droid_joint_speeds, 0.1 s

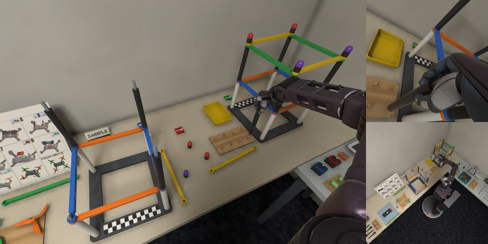R joints 82 75 -106 71 75 -33 33, 506 -536 967, 0 0 -100, 91 -41 0, 13, tips 13 25 104, 20 51 105, 5 52 105, -8 34 50, -17 32 45. Torso joints 759. Base. Head -23 47. Camera 124 -35 1479, 63 -26 -73, -39 -92 0

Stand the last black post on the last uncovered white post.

[0.42, 0.22, 0.29, 0.41, -0.11, -0.71, -0.04, 1.00, 0.004, 0.010, -0.005, -0.002, -0.012, -0.006, 0.000, 0.000, 0.000, 0.000, 0.000, 0.000, 0.000, 0.000, 0.000, 0.000, 0.000, 0.000, 0.00, 0.00, 0.00]
